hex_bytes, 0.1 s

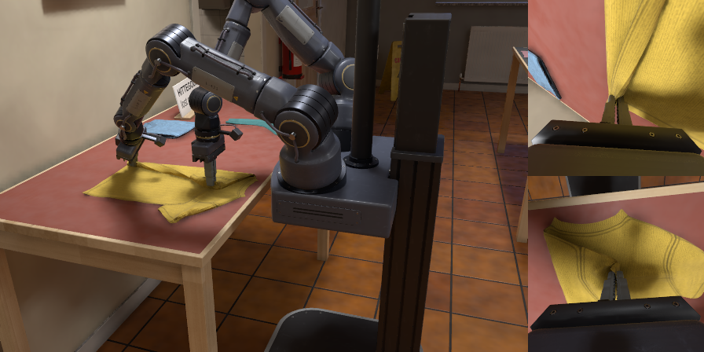R -158 537 1262, 0 100 0, -34 0 -94, 3. L -416 538 1432, -20 80 56, -29 50 -81, 4. Base. Camera 1364, -1 38 92, 100 2 0

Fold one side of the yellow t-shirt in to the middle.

8007F9806800800800D0880380B806800800800D27800800800
